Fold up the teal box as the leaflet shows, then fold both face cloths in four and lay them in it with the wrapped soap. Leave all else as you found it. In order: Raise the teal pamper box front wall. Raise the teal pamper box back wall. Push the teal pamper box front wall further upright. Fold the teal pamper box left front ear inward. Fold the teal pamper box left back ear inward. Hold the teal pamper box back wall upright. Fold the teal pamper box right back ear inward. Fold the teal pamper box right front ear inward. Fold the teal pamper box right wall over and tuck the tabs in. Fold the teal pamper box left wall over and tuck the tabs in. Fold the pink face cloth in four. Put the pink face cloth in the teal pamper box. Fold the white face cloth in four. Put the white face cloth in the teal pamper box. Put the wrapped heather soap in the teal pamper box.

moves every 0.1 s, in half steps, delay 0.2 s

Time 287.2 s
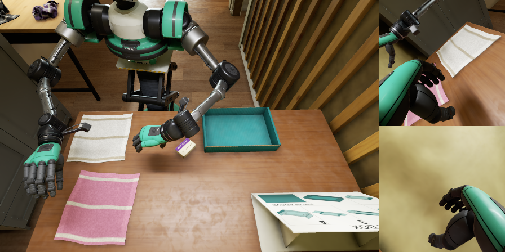C557 R406638287512554417526418450060t515509624i521584625m504584625r487585621l473587609e349641411 L470656334487599501598513488056t515489624i521418625m504417625r488417622l473416610e538633397

R457544510557528488500e520488483
R454548521558518490500e513488488
R457548530558510492500e510490491
R466548538556502493500e506492494
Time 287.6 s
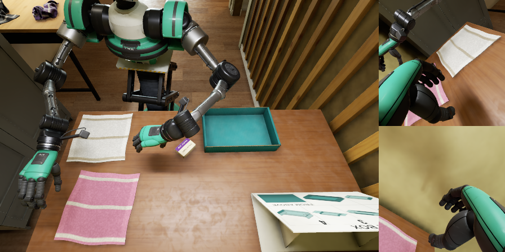C557 R396650287497581441500441419060t515509624i521584625m504584625r487585621l473587609e355642408 L470656334487599501598514487056t515489624i521418625m504417625r488417622l473416610e538633397

R478542543550494492500e504492492
R489534543544490492500e503494495
R494524540537488492500e503496497
R498516534529488493500
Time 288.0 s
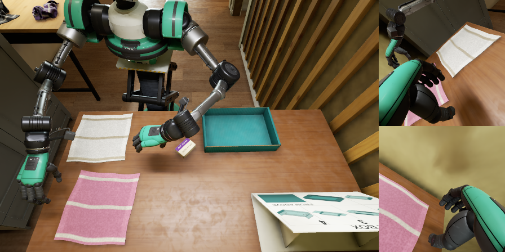C557 R389661295501597476496476403060t515509624i521584625m504584625r487585621l473587609e356640406 L470656334487599501598513488056t515489624i521418625m504417625r488417622l473416610e538633397

R502508525521490493500
R501504516513494496500
hold
hold
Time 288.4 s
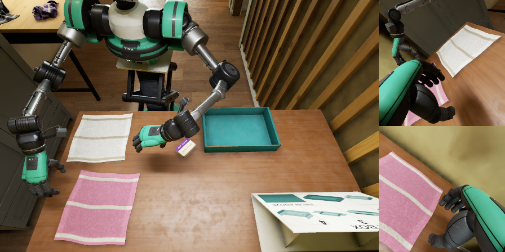C557 R389665303508600498503497400060t515509624i521584625m504584625r487585621l473587609e357639406 L470656334487599501598514487056t515489624i521418625m504417625r488417622l473416610e538633397

hold
hold
R501500502
L498498501
L491496499497502505500
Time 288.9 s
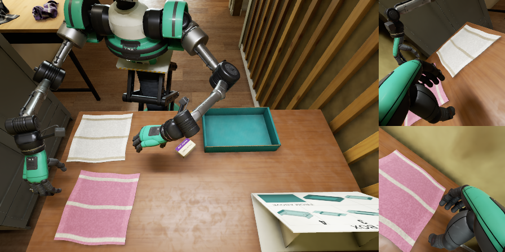C557 R389665304508600500505500400060t515509624i521584625m504584625r487585621l473587609e357639405 L470656334487599501598514488056t515489624i521418625m504417625r488417622l473416610e538633397

L478492497494504513500
L465486494490506522500e497504499
L451480490486508530500e496504499
L441470487481508538500e493506498
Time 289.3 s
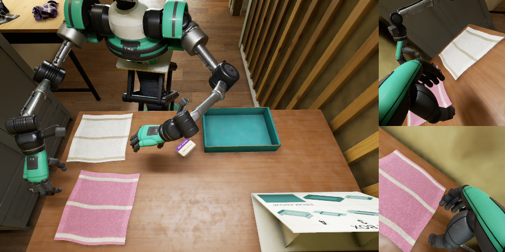C557 R389665304508600500504500400060t515509624i521584625m504584625r487585621l473587609e357639406 L467655333481598499597519485056t515489624i521418625m504417625r488417622l473416610e538633397

L429460483477506545500e491510499
L424450478472502551500e491514499
L424440472470496556500e489516497
L428432464469488560500e487518500
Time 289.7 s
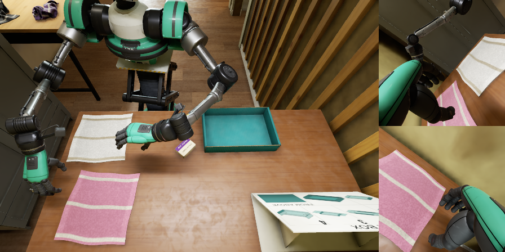C557 R389665304508600500504500400060t515509624i521584625m504584625r487585621l473587609e357639406 L454648330455588487588541476056t515489624i521418625m504417625r488417622l473416610e536634396

L437426453469480562500e485518499
L448426443473470561500e483522499
R500500500 L464432432476460556500e483524499
L481444420482450550500e481524500
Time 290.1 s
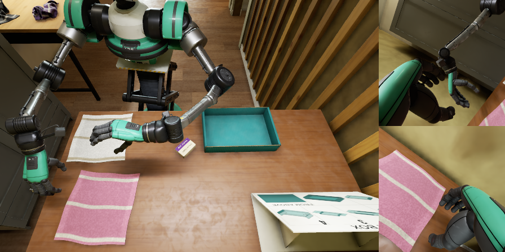C557 R389665304508600500504500400060t515509624i521584625m504584625r487585621l473587609e357639406 L438633321427558465568568471056t515489624i521418625m504417625r488417622l473416610e534638396

L497466411489440539500e481526500
L512494406500434527500e480526502
L521530409513432515500e478528503
L528562418523436501500e478528503
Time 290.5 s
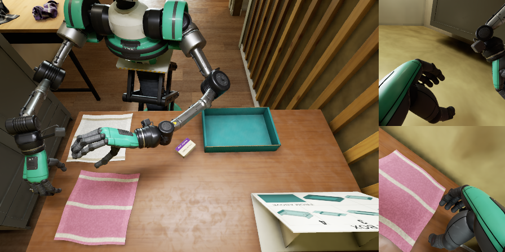C557 R389665304508600500505500400060t515509624i521584625m504584625r487585621l473587609e357639406 L435622303431530434552584484056t515489624i521418625m504417625r488417622l473416610e530642395

L528602436536442487500e478530505
L525626459545450475500e477528505
L517636482554462470500e476524503
L514614498560470477500e473514496
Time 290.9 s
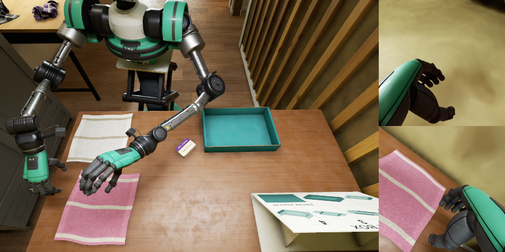C557 R389666304508600500504500400060t515509624i521584625m504584625r487585621l473587609e357639405 L441633288460540418551584516056t515489624i521418625m504417625r488417622l473416610e526647395

L513580502565472492500e470502486
L513544502564468505500e469488481
L513530508562466510500e470484478
L512520517556466510500e472482477
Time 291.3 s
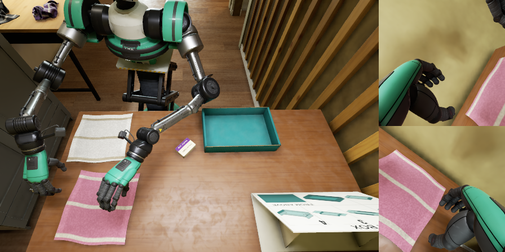C557 R389665304508600500504500400060t515509624i521584625m504584625r487585621l473587609e357639406 L446659286486578439551558563056t515489624i521418625m504417625r488417622l473416610e521650395

L508518525551470507500
L505512528546474506500
L503508530543478503500
L501506531538480500500
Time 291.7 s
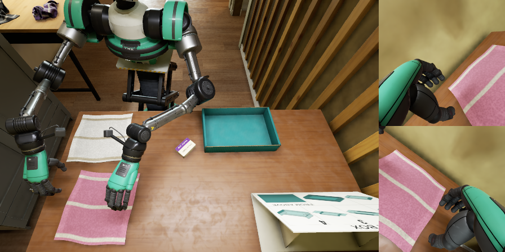C557 R389665304508600500504500400060t515509624i521584625m504584625r487585621l473587609e357639406 L448664290490594466533535588056t515489624i521418625m504417625r488417622l473416610e515647391

L501502531532482500500
L500500527525486500500
L500498521519490500500
L500498515515494500500
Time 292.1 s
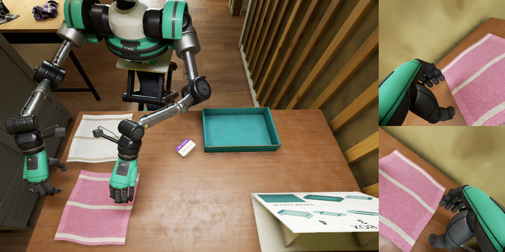C557 R389665304508600500504500400060t515509624i521584625m504584625r487585621l473587609e357639406 L448665298491599493517508598056t515489624i521418625m504417625r488417622l473416610e510644388

L499500509508496499500
L499500504
hold
hold
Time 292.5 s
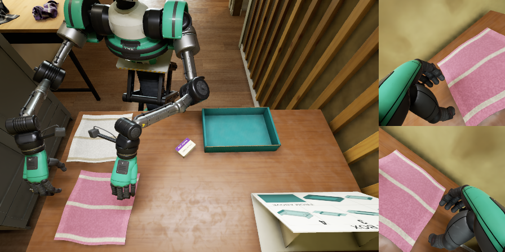C557 R389665304508600500504500400060t515509624i521584625m504584625r487585621l473587609e357639406 L448665301491600501512500599056t515489624i521418625m504417625r488417622l473416610e509643387

hold
R501510491 L496510489l500499500
R505520477 L493522477500502500500t500501500i500499500m500499500r500499500
R508532466 L488532464l500499500
R510538459497502499500 L486538456498502501500t500502500i500499500r500498500l500499500
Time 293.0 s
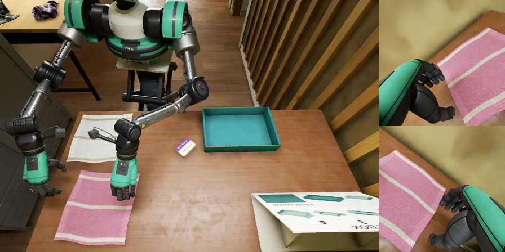C557 R389667303508600500504500400060t515509624i521584625m504584625r487585621l473587609e357639405 L448667300492600501513500599056t515489624i521418625m504417625r488417622l472415610e508643387

R511546457 L485546452498502501500t500501500i500499500m500499500r500499500
R511548457 L484552455498502501500
R509552463498502501500 L486554462498502501500
R506552473 L490552474
